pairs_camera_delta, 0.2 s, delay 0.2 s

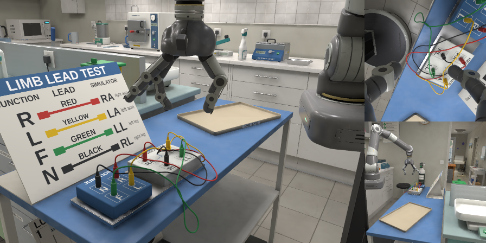R 12 -42 672, -1 94 33, -98 -8 19, 70, tips 0 -48 175, 30 125 157, 0 46 177, -30 125 157. Base. Camera 409, 1 -94 -33

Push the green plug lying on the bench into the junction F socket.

done
